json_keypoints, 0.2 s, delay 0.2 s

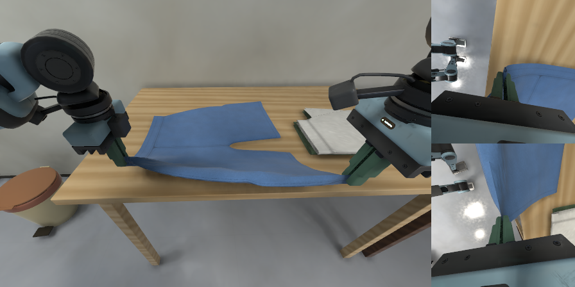R 419 -228 939, 6 1 -100, 100 0 6, 3. L 510 215 885, 5 0 -100, 100 1 5, 5. Base. Head 0 40. Camera 248 0 1151, 77 0 -64, 0 -100 0
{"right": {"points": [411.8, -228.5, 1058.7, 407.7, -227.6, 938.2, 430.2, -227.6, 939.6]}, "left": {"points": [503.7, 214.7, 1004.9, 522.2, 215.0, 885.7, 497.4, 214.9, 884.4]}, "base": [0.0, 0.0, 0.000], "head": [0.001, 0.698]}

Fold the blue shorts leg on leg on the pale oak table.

{"right": {"points": [384.1, -223.2, 1063.4, 381.0, -222.4, 943.0, 401.0, -222.4, 944.1]}, "left": {"points": [475.2, 220.7, 1007.7, 490.8, 221.1, 888.3, 470.9, 221.0, 887.3]}, "head": [0.000, 0.697]}
